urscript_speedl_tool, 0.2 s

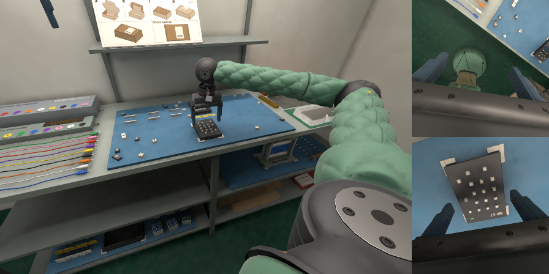R 4 392 642, 0 100 0, -95 0 -31, 102. L -351 22 375, 0 100 0, 77 0 64, 110. Base. Camera 459, 0 60 80, 100 0 0

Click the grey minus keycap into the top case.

speedl(in_tool([-0.070, 0.095, -0.018, 0.00, 0.00, 1.00]), a=5) # right
rq_move(111) # right
speedl(in_tool([-0.002, 0.001, -0.001, 0.00, 0.00, 0.00]), a=5) # left
rq_move(0) # left
set_base([0.000, 0.000, 0.00])
